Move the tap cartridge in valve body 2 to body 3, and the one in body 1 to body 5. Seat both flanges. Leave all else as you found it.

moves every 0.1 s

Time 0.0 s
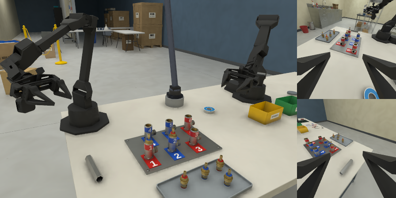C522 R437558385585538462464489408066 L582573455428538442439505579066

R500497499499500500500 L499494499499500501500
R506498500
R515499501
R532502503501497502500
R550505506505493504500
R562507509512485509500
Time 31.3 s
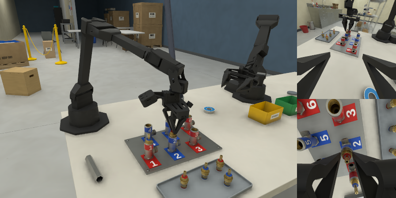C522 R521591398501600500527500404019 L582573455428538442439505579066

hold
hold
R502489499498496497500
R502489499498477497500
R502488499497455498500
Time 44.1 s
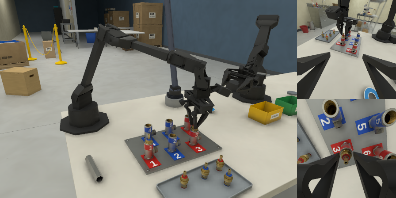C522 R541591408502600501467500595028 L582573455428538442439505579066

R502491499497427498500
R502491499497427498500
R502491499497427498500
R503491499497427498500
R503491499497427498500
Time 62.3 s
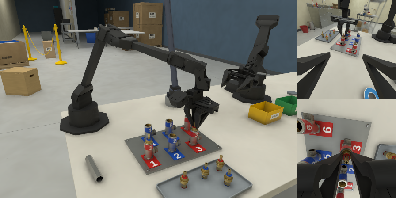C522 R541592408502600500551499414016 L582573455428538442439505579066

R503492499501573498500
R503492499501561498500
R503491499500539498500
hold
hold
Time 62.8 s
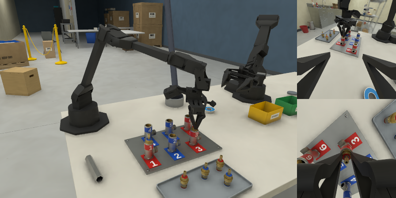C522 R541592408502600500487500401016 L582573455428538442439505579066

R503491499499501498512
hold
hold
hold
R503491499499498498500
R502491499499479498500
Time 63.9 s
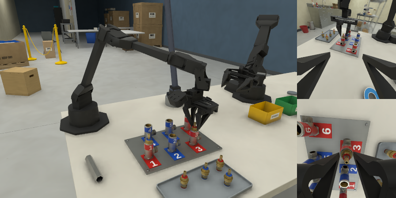C522 R541592408502600500564499423028 L582573455428538442439505579066

R502492499497431498500
R502492499497430498500
R502492499497430498500
R502491499497430498500
R502491499497431498500
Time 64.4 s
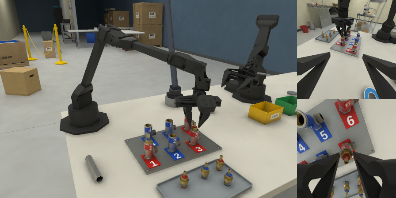C522 R541592408502600500599498517028 L582573455428538442439505579066

R502491499497430499500
R502492499497430499500
R502492499497430499500
R503492499498430498500
R503492500498430498500
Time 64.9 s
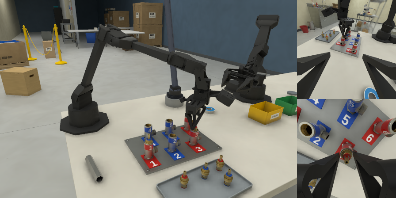C522 R541592408502600500535500594028 L582573455428538442439505579066

R503492499498430498500
R503492499498430498500
R503492499498430498500
R503492499498433498500
R503491499498452498500
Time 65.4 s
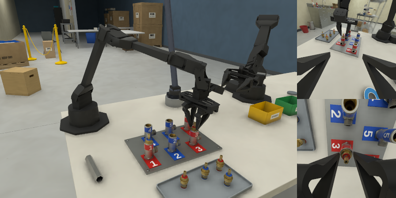C522 R541592408502600500444501583028 L582573455428538442439505579066

R503491498498474498500
hold
hold
R503492499499500498472
hold
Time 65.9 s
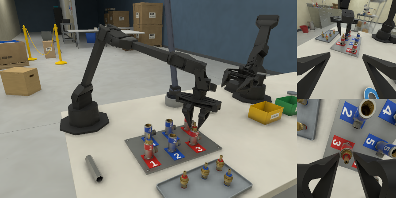C522 R541592408502600500421501561026 L582573455428538442439505579066

hold
hold
R503492499499502498500
R503491499500521498500
R503491499500544498500
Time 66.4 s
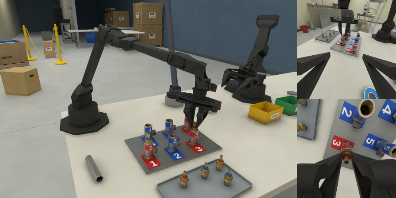C522 R541592408502600500424501565016 L582573455428538442439505579066

R503491499501563498500
R503491499501569498500
R503491499501571498500
R503491499501571498500
R503491499501571498500
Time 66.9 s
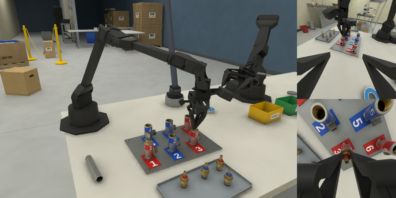C522 R541592408501600500513500599016 L582573455428538442439505579066

R503492499501571498500
R503492499501571498500
R503492499501571498500
R503492499501571498500
R503492499501571498500
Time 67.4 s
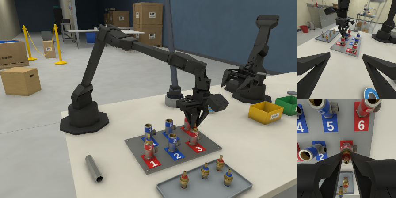C522 R541592408501600500593499538016 L582573455428538442439505579066

R503492499501571497500
R503492499501571497500
R503492499501571497500
R503493499501570497500
R503493499500562497500
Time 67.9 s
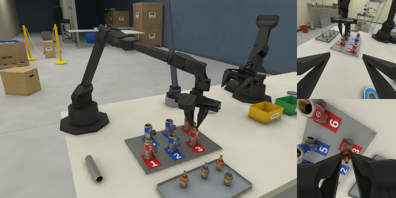C522 R541593408501600500584499446016 L582573455428538442439505579066

R503493499500552498500
R503493499500539498500
R503492499500530498500
R503492499499519498500
R503492499499511498500
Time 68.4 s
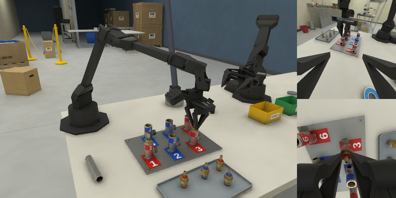C522 R541593408501600500535499406016 L582573455428538442439505579066

hold
hold
R503492499500505498512
hold
hold
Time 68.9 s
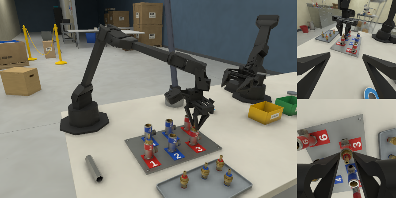C522 R541593408501600500530499405026 L582573455428538442439505579066

hold
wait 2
R503483499499501498509
R501473499
R491462494
R479455487499499497500
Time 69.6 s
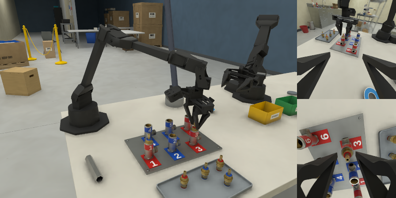C522 R541591408500600500529500404037 L582573455428538442439505579066

R463457477498497495500
R448469469498495496500
R440481467499494496500
R439488468499493497500
R439490470498492496500
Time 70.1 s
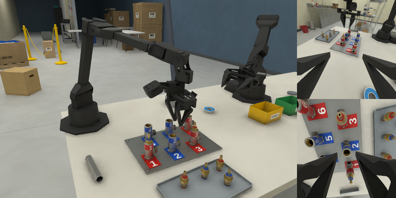C522 R521583397501600501538501407037 L582573455428538442439505579066

R441492472498493497500
R449495476498495496500
R460499480
R475502488
R488504494
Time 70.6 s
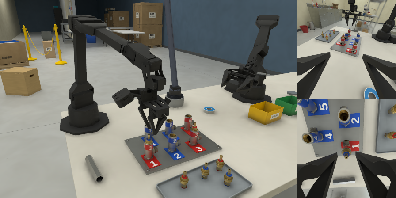C522 R502586388502600501544500410037 L582573455428538442439505579066

R496504498
R500503498
R500499498498500498500
hold
R500496498
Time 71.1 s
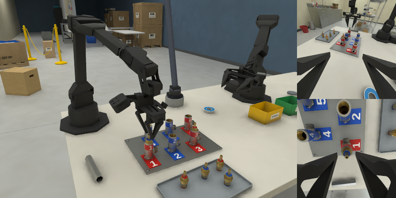C522 R500589388502600501544499410037 L582573455428538442439505579066

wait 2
R500498498498499499500
R500501498
R500503498498499500500
R501504498
R501505499
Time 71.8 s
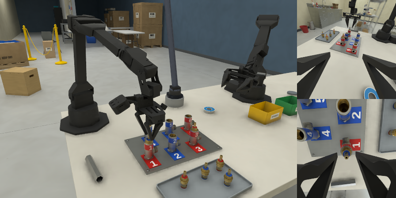C522 R500590388502600499545499410037 L582573455428538442439505579066

R501505499
R501503500
hold
hold
hold
R502499500
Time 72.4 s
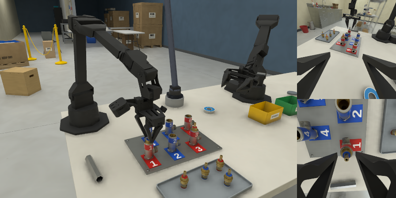C522 R500592388502600499545499411037 L582573455428538442439505579066

R502500500498499499500
hold
hold
R502498500
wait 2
R502494500
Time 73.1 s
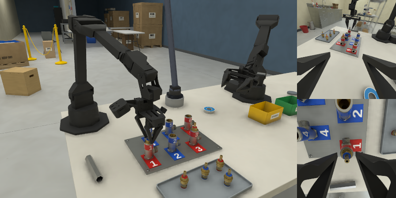C522 R500593388502600499545498411037 L582573455428538442439505579066

R503492499499500499463
hold
hold
hold
R503493500
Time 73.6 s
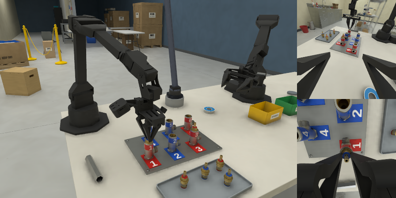C522 R500592388502600499545498411016 L582573455428538442439505579066

hold
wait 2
R503493500499475499500
R503492500498451499500
R503492500498430500500
R503492500497424500500
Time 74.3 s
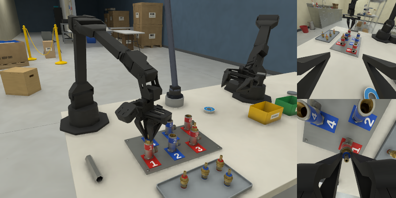C522 R500592387502600498585497447016 L582573455428538442439505579066

R503492501498424500500
R502492501498426500500
R502492501498426501500
R502492501498426501500
R501492501497426501500
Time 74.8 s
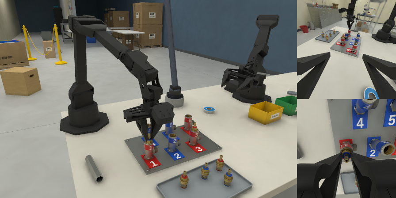C522 R501592387503600499585498552016 L582573455428538442439505579066

R501492501497426501500
R500492500497426501500
R500492500497426501500
R499492500497426501500
R499492500497427501500
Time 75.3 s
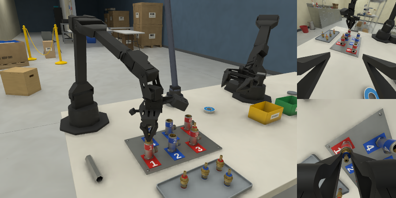C522 R501592388503600499492501600016 L582573455428538442439505579066

R499492499497427501500
R499492499497427500500
R499492498497426500500
R500492498497426500500
R500491498497427500500
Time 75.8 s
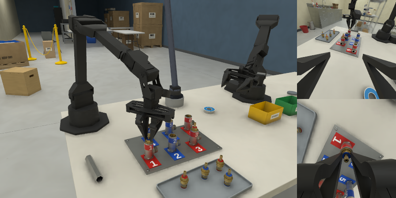C522 R501592388502600500407502538016 L582573455428538442439505579066

R501491497497427499500
R501491497497427499500
R502491497497431499500
R502491497497451499500
hold
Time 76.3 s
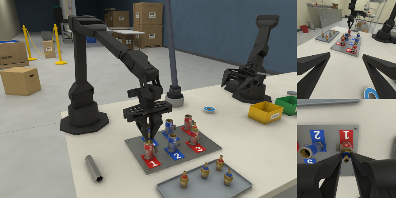C522 R500592388501600500415501447016 L582573455428538442439505579066

R503492497498491498500
hold
hold
R503492497498500498512
hold
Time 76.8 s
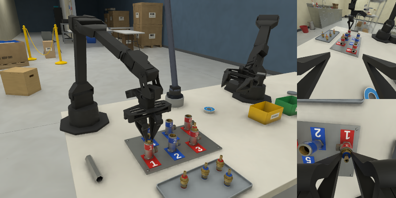C522 R500592388501600500417501444024 L582573455428538442439505579066

hold
hold
R503492497498504498500
R503492498499524498500
R503492498499547497500
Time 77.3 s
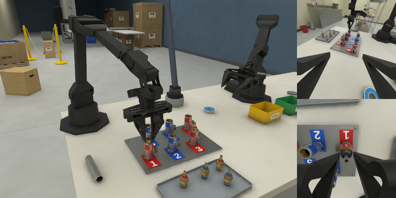C522 R500592388501600500410501457028 L582573455428538442439505579066

R503492498500565497500
R503492497500571497500
R503492497500573497500
R503492497500573498500
R503492497500573498500
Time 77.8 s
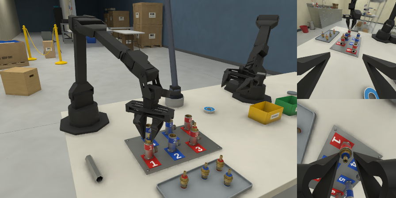C522 R500592388501600500418501557028 L582573455428538442439505579066

R503492497500573498500
R503492497500573498500
R503492497500573498500
R503492497500573498500
R503493497500573498500
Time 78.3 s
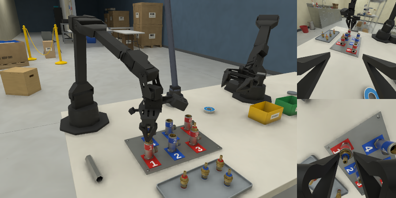C522 R500592388501600500513500599028 L582573455428538442439505579066

R503493497500573498500
R503493496500573498500
R503493496500573498500
R503493497500573498500
R502494497500573498500
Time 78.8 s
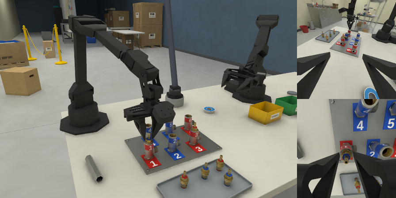C522 R501592388501600500594499534028 L582573455428538442439505579066

R502494497500573498500
R502494497500573498500
R502494497500573498500
R502494497500573498500
R502494497500573498500
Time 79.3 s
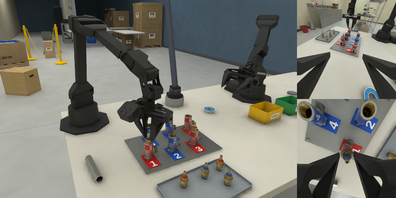C522 R501592388501600500574499433028 L582573455428538442439505579066

R502494497500573498500
R502494497500569498500
R502494497499549498500
R502494497499525498500
hold
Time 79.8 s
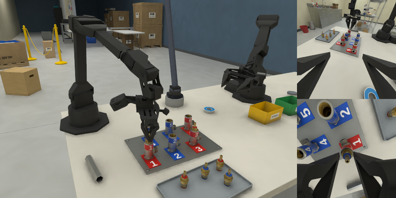C522 R501592388501600500508500400028 L582573455428538442439505579066

hold
R502494497498501498472
hold
hold
hold
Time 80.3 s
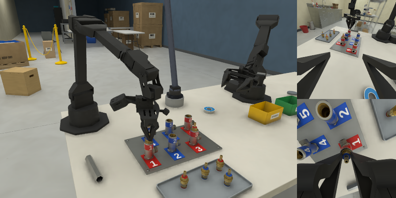C522 R501592388502600499508499400016 L582573455428538442439505579066

hold
hold
R501494499499488499500
R501493499498465499500
R501493499498442499500
R501493499497430499500
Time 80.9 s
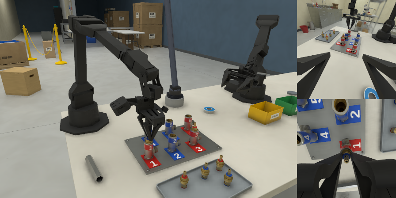C522 R501592388502600499539499408016 L582573455428538442439505579066

R501493499497427499500
R501493499497428499500
R501493499497428499500
R501493499497427499500
R501493499497427499500
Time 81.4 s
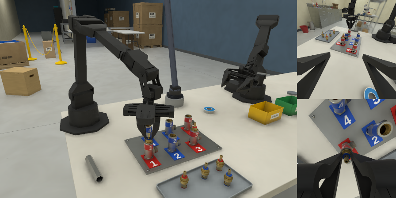C522 R501592388502600500600498503016 L582573455428538442439505579066

R501494499497427499500
R501494499497427499500
R501494498497427499500
R502494498497427499500
R502494498497428499500
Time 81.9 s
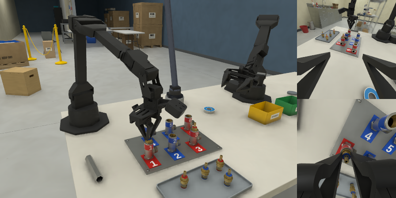C522 R501592388502600500553499585016 L582573455428538442439505579066

R502494498497427499500
R502494498497427499500
R502494498497427499500
R502494498497428499500
R502494498497427499500
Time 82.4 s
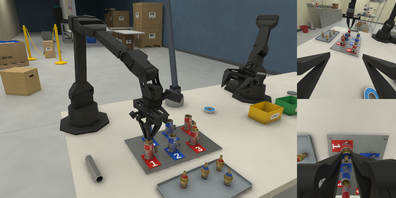C522 R501591388502600500440501580016 L582573455428538442439505579066

R502494498497427499500
R502494499497427499500
R502494499497427499500
R502494499497428499500
R502495499497427499500
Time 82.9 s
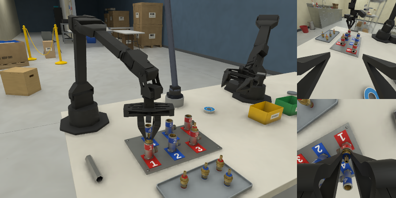C522 R501591388502600500401502484016 L582573455428538442439505579066

R502495499497440499500
R502495499498463499500
hold
hold
R502494498499501498500
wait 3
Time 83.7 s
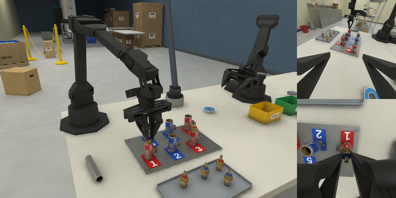C522 R501591388502600500417501445016 L582573455428538442439505579066

R502494498499500499500
hold
hold
hold
R502494498499500498512
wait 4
R501494498499514499500
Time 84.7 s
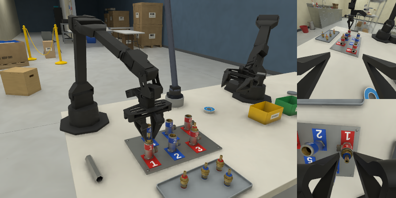C522 R501591388502600500417502445028 L582573455428538442439505579066

R501495497499538499500
R501495497500559498500
R501494498501569498500
R502494498501572498500
R501494499501573498500
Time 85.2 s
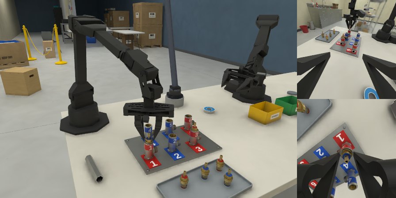C522 R501591388502600500402502519028 L582573455428538442439505579066

R501494498501574498500
R501494498501573498500
R501494498501573498500
R501494499501573498500
R501494499501573498500
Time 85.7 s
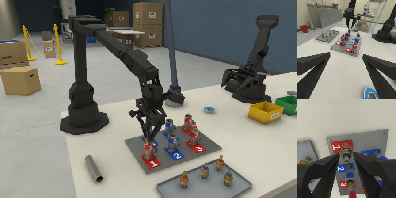C522 R501591388502600500471501596028 L582573455428538442439505579066

R501494499501573498500
R501494498501573498500
R501494498501573498500
R502494498501573498500
R502494498501573498500
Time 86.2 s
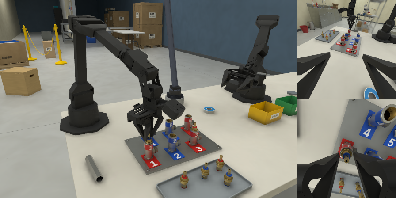C522 R501591388502600500564499577028 L582573455428538442439505579066

R502494498501573498500
R502494498501573498500
R502494498501573498500
R502494499501573498500
R502494499501573498500
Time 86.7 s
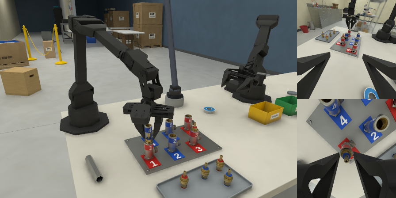C522 R501591388502600500598498479028 L582573455428538442439505579066

R502495499501573498500
R502495499501573498500
R502494498501572498500
R502494498500557498500
R502494498500534498500
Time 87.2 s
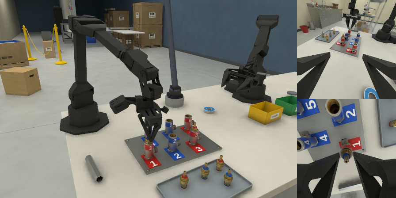C522 R501591388502600500527499404028 L582573455428538442439505579066

R502494498499514498500
hold
R502494498499501499472
hold
hold
